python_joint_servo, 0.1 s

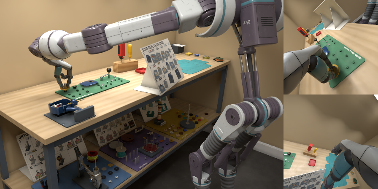R joints 119 21 -62 112 70 -114 81, 597 67 567, 0 0 -100, 100 0 0, 119, tips 21 -14 152, 30 130 154, 6 130 155. L joints 60 70 -45 52 -63 85 76, 580 740 58, 0 0 -100, -26 96 0, 5, tips 22 -39 153, 24 -76 155, 8 -54 93. Torso joints 500. Base. Camera -923 989 584, 83 -42 -37, -44 -90 3
right.servo_j([2.077, 0.361, -1.089, 1.957, 1.219, -1.991, 1.408])
right.gripper.move(0.119)
right.move_thumb(0.021, -0.014, 0.152)
right.move_index(0.030, 0.130, 0.154)
right.move_middle(0.006, 0.130, 0.155)
left.servo_j([1.047, 1.223, -0.790, 0.907, -1.106, 1.486, 1.330])
left.gripper.move(0.005)
left.move_thumb(0.022, -0.039, 0.153)
left.move_index(0.024, -0.076, 0.155)
left.move_middle(0.008, -0.054, 0.093)
torso.move(0.500)
base.move(0.000, 0.000, 0.000)

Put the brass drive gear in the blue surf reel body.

left.servo_j([1.045, 1.225, -0.789, 0.911, -1.105, 1.485, 1.332])
left.gripper.move(0.000)
left.move_thumb(0.022, -0.043, 0.153)
left.move_index(0.024, -0.071, 0.155)
left.move_middle(0.008, -0.054, 0.094)
